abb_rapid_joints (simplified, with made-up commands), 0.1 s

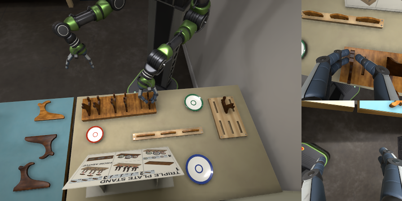R joints 16 2 89 25 -108 30, 487 -282 939, 33 -1 -94, 64 -73 23, 126, tips 0 -75 146, 12 74 147, -12 74 147. L joints -8 -15 106 7 -49 126, 473 216 963, 28 38 -88, 67 -74 -10, 14, tips 0 17 146, 12 -14 147, -12 -13 147. Torso joints 829. Base. Camera 836 407 1759, -41 -21 -89, -52 86 4
T_ROB_R: MoveAbsJ [16.4,1.9,89.4,24.7,-107.6,29.8], v10, fine, tool0;
T_ROB_R: g_MoveTo 126.1;
T_ROB_R: Set_thumb [0.0,-74.8,145.6];
T_ROB_R: Set_index [11.5,73.6,146.7];
T_ROB_R: Set_middle [-11.5,73.6,146.7];
T_ROB_L: MoveAbsJ [-7.7,-14.9,105.9,6.9,-49.2,125.9], v10, fine, tool0;
T_ROB_L: g_MoveTo 13.6;
T_ROB_L: Set_thumb [0.0,17.3,145.7];
T_ROB_L: Set_index [11.5,-13.6,146.5];
T_ROB_L: Set_middle [-11.5,-13.1,146.7];
Set_torso [828.5];
Set_base [0.0,0.0,0.0];

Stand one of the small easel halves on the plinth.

T_ROB_L: MoveAbsJ [-7.8,-15.0,105.9,6.9,-49.1,125.9], v10, fine, tool0;
T_ROB_L: g_MoveTo 9.9;
T_ROB_L: Set_thumb [0.0,18.1,145.7];
T_ROB_L: Set_index [11.5,-7.8,146.5];
T_ROB_L: Set_middle [-11.5,-7.4,146.7];
Set_base [0.1,0.0,0.0];
